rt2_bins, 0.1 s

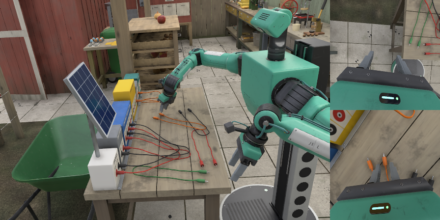R 543 -359 894, 26 -33 -91, -77 -64 1, 26. L 397 449 1034, 41 -10 -91, -25 -97 0, 66. Base. Camera 661 1137 1610, -8 -90 -44, -99 12 -8

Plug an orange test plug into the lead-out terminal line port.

0 130 126 120 128 128 128 204 128 128 128 128 128 128 101 128 128 128
